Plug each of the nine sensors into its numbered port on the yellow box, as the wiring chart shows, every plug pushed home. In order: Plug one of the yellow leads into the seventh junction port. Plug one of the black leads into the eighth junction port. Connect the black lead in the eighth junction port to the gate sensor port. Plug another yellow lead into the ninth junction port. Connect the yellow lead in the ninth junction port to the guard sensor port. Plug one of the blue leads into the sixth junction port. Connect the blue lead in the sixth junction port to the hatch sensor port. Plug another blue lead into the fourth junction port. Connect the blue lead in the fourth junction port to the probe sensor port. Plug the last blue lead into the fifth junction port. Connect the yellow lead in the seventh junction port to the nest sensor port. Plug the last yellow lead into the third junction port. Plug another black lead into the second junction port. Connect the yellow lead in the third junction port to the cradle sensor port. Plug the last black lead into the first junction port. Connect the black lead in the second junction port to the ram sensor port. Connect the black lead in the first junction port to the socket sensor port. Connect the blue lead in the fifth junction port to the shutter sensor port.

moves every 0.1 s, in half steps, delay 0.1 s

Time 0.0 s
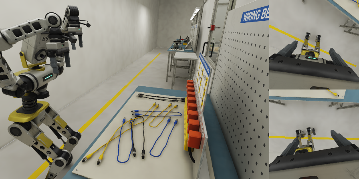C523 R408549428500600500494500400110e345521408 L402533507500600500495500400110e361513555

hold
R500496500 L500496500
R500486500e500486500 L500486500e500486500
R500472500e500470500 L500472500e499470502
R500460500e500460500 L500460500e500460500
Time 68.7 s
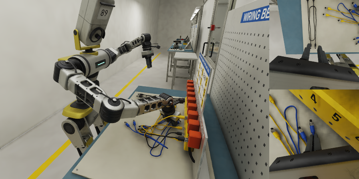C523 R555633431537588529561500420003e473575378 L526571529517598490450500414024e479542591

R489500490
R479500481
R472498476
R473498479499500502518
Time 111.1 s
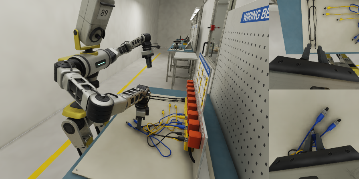C523 R502630423493600500504500600013e465566364 L526571529517598490450500414024e479542591

hold
hold
hold
hold
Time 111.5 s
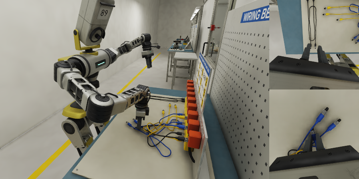C523 R502630423493600500504500600013e465566364 L526571529517598490450500414024e479542591

hold
hold
hold
hold
R503474499500502500500
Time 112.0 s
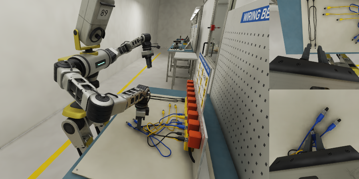C523 R502630423493600500504500600013e465566364 L526571529517598490450500414024e479542591

R505440497500506500500
R516406497500512500500
R525388495500520500500
R532388493501538503500e513446504
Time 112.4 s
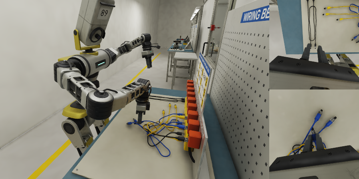C523 R504615422494600501511500599013e466558363 L526571529517598490450500414024e479542591

R534402492503556505500e514452509
R533436494502570507500e510470508
R531468495504578508500e505484504
R528484497506582508500e502492501
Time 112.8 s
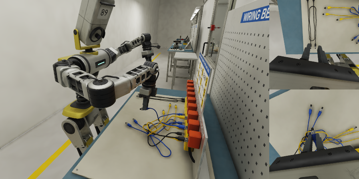C523 R511598421491599506553500585013e469550364 L526571529517598490450500414024e479542591

R530486497506584506500
R532486498507584504500
R533484496510584503500
R533486494510584501500
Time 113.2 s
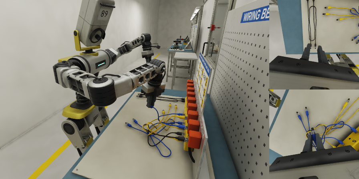C523 R518595421493598516592500538013e468550364 L526571529517598490450500414024e479542591

R533486494510584501500
R535486495509584499500e489492490
R535486495509584497500e490488491
R536486493509584497500e490490491
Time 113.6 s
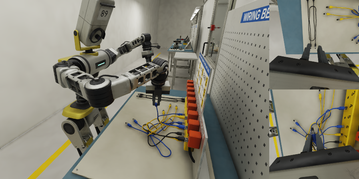C523 R526591419506597524597500476013e466549362 L526571529517598490450500414024e479542591

R537486491508584494500
R537486491508584494500
R535490490507584492500
R535494488505584491500
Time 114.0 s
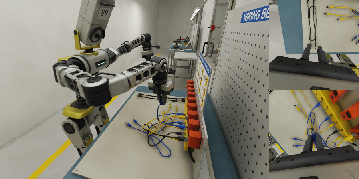C523 R532589418522595521570500429013e465548361 L526571529517598490450500414024e479542591

R535498488505584491500
R534498486503584490500e519484519
R533500483501584490500
R535504484501576492500
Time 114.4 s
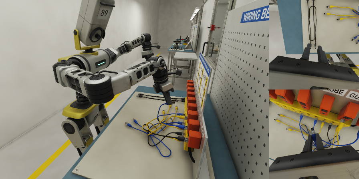C523 R541588415538592502507499400013e469545365 L526571529517598490450500414024e479542591

R537512485500562494500
R539524483499536496500
R538532485501514498500
R524524491
